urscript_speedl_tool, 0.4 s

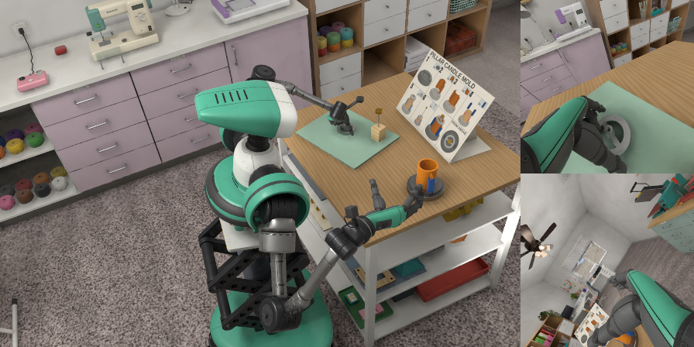R 228 914 900, 31 -8 95, 95 4 -30, 96, tips 15 -12 123, 21 106 124, 4 106 125, -13 107 122, -28 104 102. L 199 1336 1718, 32 94 13, 31 3 -95, 69, tips 15 11 123, 15 -102 125, 6 -44 75, -9 -40 66, -21 -39 60. Base. Camera 1369, -9 67 74, 99 14 0

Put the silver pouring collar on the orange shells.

speedl(in_tool([0.000, 0.000, 0.000, 0.00, 0.00, 0.00]), a=5) # right
rq_move(0) # right
set_thumb([0.000, 0.000, 0.000]) # right
set_index([0.000, 0.000, 0.000]) # right
set_middle([0.000, 0.000, 0.000]) # right
set_ring([0.000, 0.000, 0.000]) # right
set_little([0.000, 0.000, 0.000]) # right
speedl(in_tool([-0.009, 0.000, 0.022, 0.00, 0.00, 0.00]), a=5) # left
rq_move(73) # left
set_thumb([0.000, 0.000, 0.000]) # left
set_index([0.000, 0.000, 0.000]) # left
set_middle([0.000, 0.000, 0.000]) # left
set_ring([0.000, 0.000, 0.000]) # left
set_little([0.000, 0.000, 0.000]) # left
set_base([0.000, 0.000, 0.000])
